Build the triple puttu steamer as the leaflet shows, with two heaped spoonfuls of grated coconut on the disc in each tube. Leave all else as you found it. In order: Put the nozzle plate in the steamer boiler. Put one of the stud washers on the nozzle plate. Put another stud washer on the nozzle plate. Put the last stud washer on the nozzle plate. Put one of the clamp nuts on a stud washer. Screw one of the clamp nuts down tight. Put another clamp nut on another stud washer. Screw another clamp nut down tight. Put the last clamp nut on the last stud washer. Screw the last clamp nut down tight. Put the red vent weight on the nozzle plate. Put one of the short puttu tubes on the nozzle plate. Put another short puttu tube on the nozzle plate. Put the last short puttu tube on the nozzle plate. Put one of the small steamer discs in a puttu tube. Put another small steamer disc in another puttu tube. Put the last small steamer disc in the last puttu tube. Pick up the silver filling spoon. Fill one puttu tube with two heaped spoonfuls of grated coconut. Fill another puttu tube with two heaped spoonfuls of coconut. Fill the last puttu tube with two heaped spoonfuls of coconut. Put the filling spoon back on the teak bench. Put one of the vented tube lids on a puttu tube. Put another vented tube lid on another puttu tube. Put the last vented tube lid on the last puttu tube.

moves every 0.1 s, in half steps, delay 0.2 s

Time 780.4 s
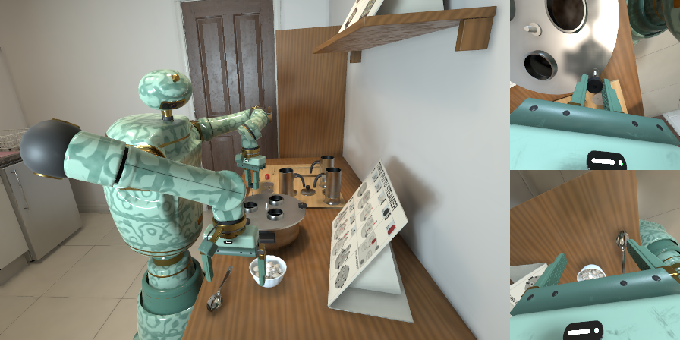C520 R483611376500600500402500517110e421525355 L492608499500600500423500564026e499549571

L496514496
L500510500
L500506502
hold
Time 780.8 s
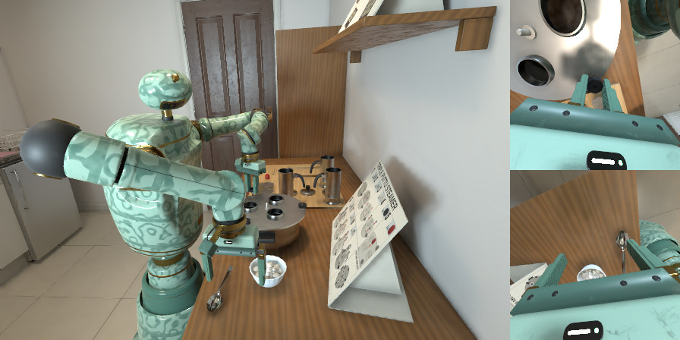C520 R483611376500600500401500517110e421525355 L491611498500600500423500564026e500551570

hold
hold
L500506500
L500512500500506500500
L500508502500546500500
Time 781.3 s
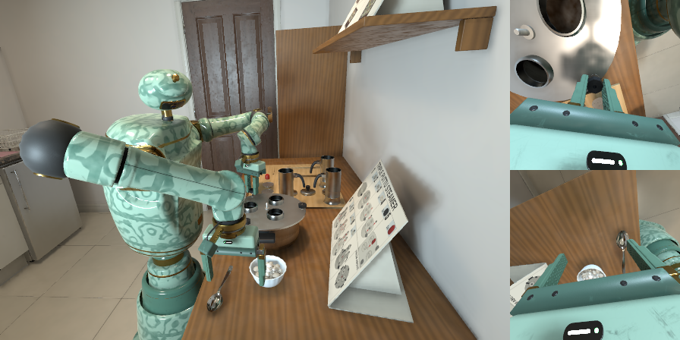C520 R482611376500600500402500517110e421525355 L491612498500600500423500564026e500552570

L500502502500588500500
L500500500498608498500e496468498
L500498500498610498500
L500498500498612498500
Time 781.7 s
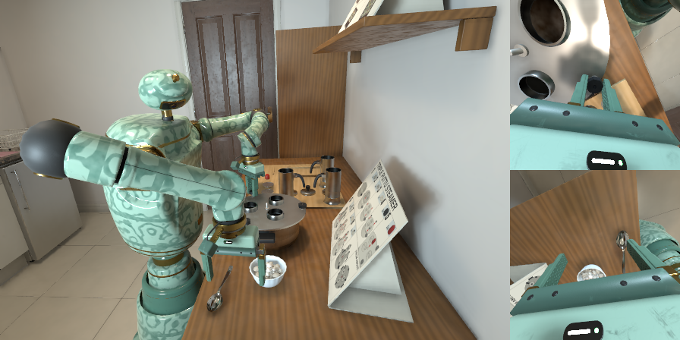C520 R482611376500600500401500517110e421525355 L491614498500600500465500594026e499549569

L502498500500614500500
L502498500500612500500
L502498500498612498500
L502500498498612498500
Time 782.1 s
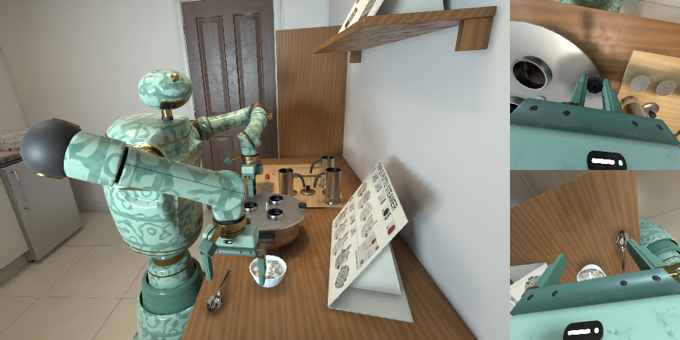C520 R483611376500600500401500517110e421525355 L491614499499600500537500593026e499543568

L502500498498612498500
L500498498498612500500
L500496496498612500500
L500496496498612500500
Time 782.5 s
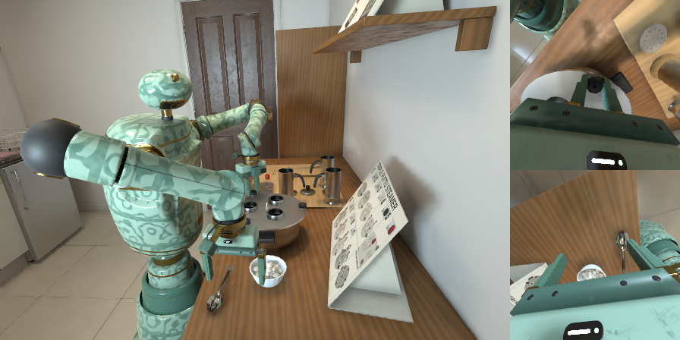C520 R483611376500600500401500517110e421525355 L491614499500600500593500536026e498539568

L500496496498612500500
L500496496498612500500
L498496498498612500500
L498496498498614500500
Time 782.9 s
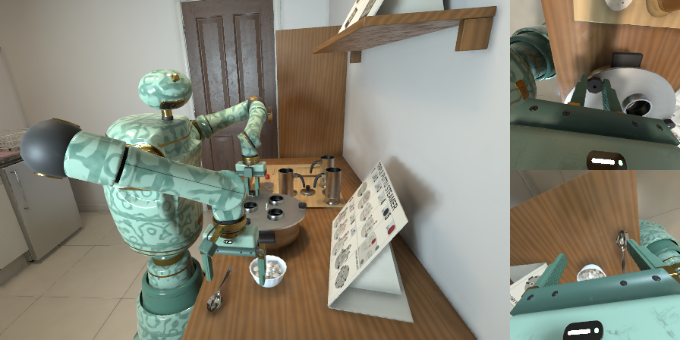C520 R483611376500600500402500517110e421525355 L492614499500600500585500447026e497536566

L498496498500612500500
L498496498498612500500
L498496498498614500500
L496496500500614500500
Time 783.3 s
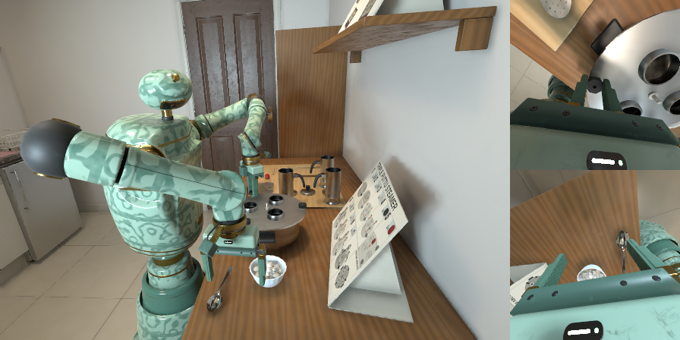C520 R483611376500600500402500517110e421525355 L492614498500600500518500402026e497533565

L496496500500612500500
L496496502500612500500e494484494
L498496502500606500510
L498496502498566500500
